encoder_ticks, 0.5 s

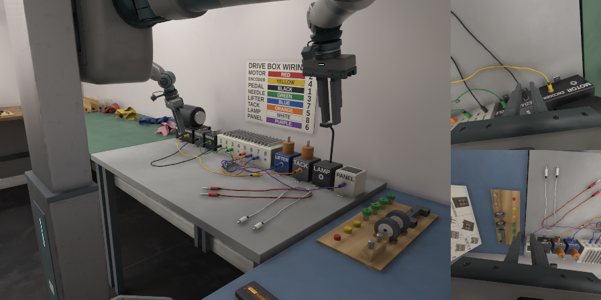R joints 106 87 -114 131 -106 74 -129, 449 -463 295, 24 -2 -97, 9 100 1, 23. L joints 79 64 -116 104 -116 45 -141, 562 420 94, 25 -6 -97, 24 97 0, 23. Torso joints 873. Base. Camera -338 -925 460, 64 72 -28, 75 -66 0
3250,3043,752,3539,846,2889,579,23,2953,2775,728,3229,728,2562,441,23,873,0,0,2048

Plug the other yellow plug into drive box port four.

3250,3043,753,3539,846,2889,579,23,2953,2663,701,3372,658,2604,329,23,873,0,0,2048
